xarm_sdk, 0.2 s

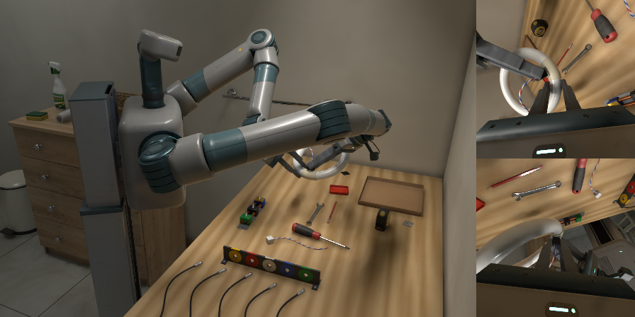R 577 19 956, -62 40 -68, -73 -60 33, 20. L 543 49 925, 67 17 -72, -69 -22 -69, 30. Base. Camera 96 -1220 1553, 16 90 -40, 98 -18 -1
right.set_servo_cartesian([577.2, 19.2, 956.2, 154.3, 41.3, -68.6])
right.set_gripper_position(130)
left.set_servo_cartesian([542.8, 49.1, 925.3, -136.4, -1.7, -74.3])
left.set_gripper_position(201)
base.move(0.0, 0.0, 0.0)

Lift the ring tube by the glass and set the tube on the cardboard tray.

right.set_servo_cartesian([574.4, 22.8, 963.8, 155.2, 37.7, -68.0])
right.set_gripper_position(0)
left.set_servo_cartesian([546.2, 52.4, 931.5, -134.9, -2.6, -72.5])
left.set_gripper_position(3)
